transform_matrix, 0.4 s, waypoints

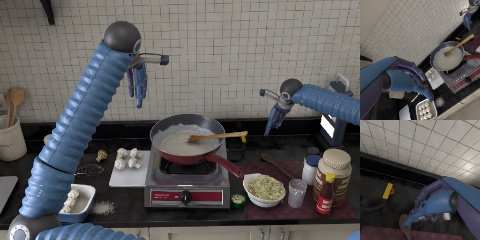R 958 61 112, -18 36 -92, 90 -32 -30, 11, tips 15 0 143, 18 28 120, 5 23 96, -8 21 90. L 556 533 502, 0 0 -100, -100 0 0, 36, tips 15 -16 145, 23 -66 142, 6 -66 142, -10 -67 137. Camera -429 408 1049, 85 1 -53, 0 -100 -3
right matrix: 0.405 0.897 -0.178 0.958 0.875 -0.323 0.361 0.061 0.266 -0.302 -0.915 0.112; gripper: 0.011; thumb: 0.015 0.000 0.143; index: 0.018 0.028 0.120; middle: 0.005 0.023 0.096; ring: -0.008 0.021 0.090
left matrix: 0.000 -1.000 0.002 0.556 -1.000 0.000 0.001 0.533 -0.001 -0.002 -1.000 0.502; gripper: 0.036; thumb: 0.015 -0.016 0.145; index: 0.023 -0.066 0.142; middle: 0.006 -0.066 0.142; ring: -0.010 -0.067 0.137

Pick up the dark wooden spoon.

right matrix: 0.407 0.897 -0.175 0.965 0.874 -0.326 0.361 0.065 0.267 -0.299 -0.916 0.059; gripper: 0.000; thumb: 0.015 0.003 0.142; index: 0.017 0.023 0.115; middle: 0.005 0.023 0.095
left matrix: 0.000 -1.000 0.002 0.556 -1.000 0.000 0.000 0.533 0.000 -0.002 -1.000 0.502; gripper: 0.035; thumb: 0.015 -0.017 0.145; middle: 0.005 -0.066 0.142
